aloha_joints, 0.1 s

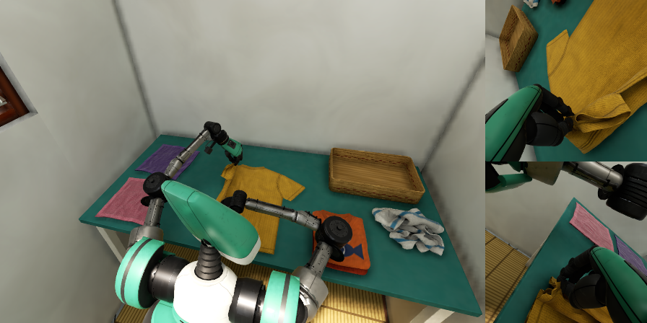R joints 116 27 -76 122 95 -57 6, 376 125 844, -1 14 -99, -2 99 14, 0, tips 16 52 119, 24 57 126, 4 56 125, -13 51 122, -28 53 109. L joints 127 24 -78 49 104 -85 -67, 732 139 909, 28 20 -94, -4 98 19, 0, tips 18 -52 120, 24 -61 128, 4 -51 124, -12 -48 122, -28 -50 109. Torso joints 56. Base. Camera -135 -209 1651, 74 25 -62, 30 -95 -4
[2.217, 0.412, -1.366, 0.854, 1.818, -1.480, -1.164, 0.00, 0.018, -0.052, 0.120, 0.024, -0.061, 0.128, 0.004, -0.051, 0.124, -0.012, -0.048, 0.122, -0.028, -0.050, 0.109, 2.028, 0.469, -1.333, 2.128, 1.661, -0.986, 0.100, 0.00, 0.016, 0.052, 0.119, 0.024, 0.057, 0.126, 0.004, 0.056, 0.125, -0.013, 0.051, 0.122, -0.028, 0.053, 0.109, 0.056, 0.000, 0.000, 0.000]

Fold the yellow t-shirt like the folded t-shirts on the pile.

[2.217, 0.349, -1.386, 0.856, 1.771, -1.464, -1.118, 0.00, 0.017, -0.059, 0.117, 0.020, -0.043, 0.121, 0.004, -0.049, 0.123, -0.012, -0.048, 0.122, -0.027, -0.050, 0.109, 2.004, 0.506, -1.325, 2.154, 1.658, -0.964, 0.083, 0.00, 0.020, 0.078, 0.102, 0.019, 0.034, 0.114, 0.004, 0.046, 0.120, -0.013, 0.052, 0.122, -0.028, 0.054, 0.109, 0.056, 0.000, 0.000, 0.000]
